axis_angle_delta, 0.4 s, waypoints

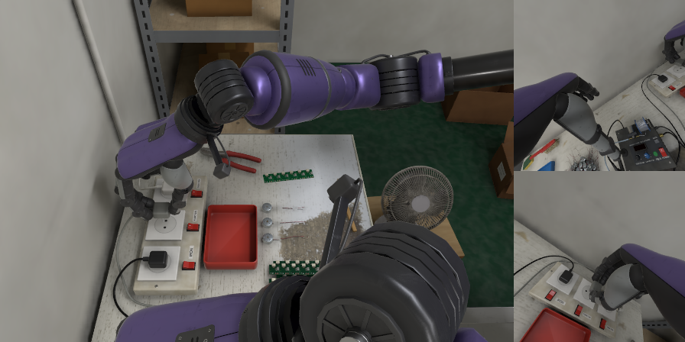R 1049 -219 112, 2 0 -100, 100 -1 2, 31, tips 26 54 217, 43 111 220, 12 111 220, -18 75 98, -39 73 89. L 911 204 319, 0 0 -100, -100 0 0, 168, tips 26 19 216, 37 -182 218, 7 -183 219, -22 -184 213, -49 -181 180. Camera 842 340 867, -1 -66 -75, -100 1 0

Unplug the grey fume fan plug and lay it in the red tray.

right position: -14.0 1.9 0.1; gripper: 1.6; thumb: 0.6 5.1 -2.1; index: -0.5 -2.8 -1.0; middle: -0.2 -2.7 -1.1; ring: 0.0 0.1 0.0; little: 0.1 -0.1 0.1
left position: -0.1 0.0 0.2; rotation: -0.32 -0.95 0.00 0.2
